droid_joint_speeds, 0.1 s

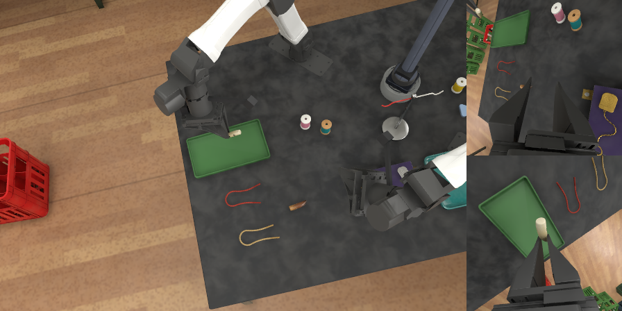R joints -9 19 85 65 71 48, 438 -270 123, 21 30 -93, 79 52 34, 11. L joints 22 9 113 34 50 71, 341 35 120, 5 -72 -70, -63 52 -58, 41. Camera 719 114 1128, -22 -31 -93, -62 78 -11

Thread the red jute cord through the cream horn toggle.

[-0.25, 0.08, -0.15, 0.28, -0.74, 0.01, 0.90, 0.40, 0.46, -0.80, 0.15, 0.63, -0.78, 0.51]
